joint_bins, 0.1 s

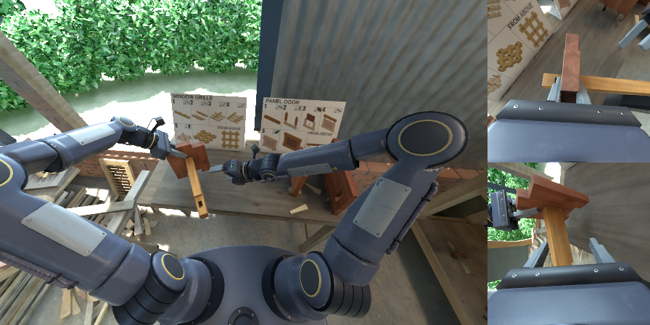R joints 10 35 40 124 123 3 74, 411 78 196, 30 77 -56, 12 -61 -78, 81. L joints 40 26 31 92 9 55 91, 512 243 213, 24 -60 -76, -94 -35 -1, 24. Torso joints 562. Base. Camera 49 0 719, 62 -2 -78, -2 -100 0

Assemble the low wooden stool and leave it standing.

136 125 142 126 130 107 120 189 126 126 126 132 130 119 135 1 128 128 128 128
